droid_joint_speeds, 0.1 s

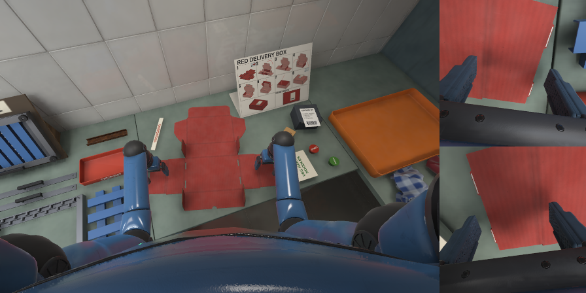R joints 7 2 91 2 -93 -6, 449 -254 40, 0 4 -100, 1 100 4, 94. L joints 8 3 90 3 -93 -8, 453 258 39, 1 -4 -100, 1 100 -4, 94. Torso joints 780. Base. Head -5 61. Camera 96 -5 888, 49 -4 -87, -8 -100 0

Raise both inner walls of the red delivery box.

[0.00, 0.01, -0.27, 0.00, 0.25, -0.05, 0.00, -0.02, 0.04, -0.30, -0.01, 0.22, 0.01, 0.01, 0.001, 0.000, 0.000, 0.00, 0.00, 0.00]
